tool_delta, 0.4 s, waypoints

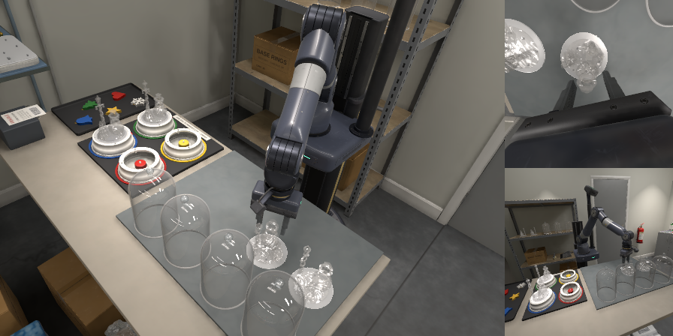R 104 682 573, -1 100 0, -95 -1 32, 52. Base. Camera 763, 5 65 76, 100 -8 0

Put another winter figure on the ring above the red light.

R500498501 B500500500
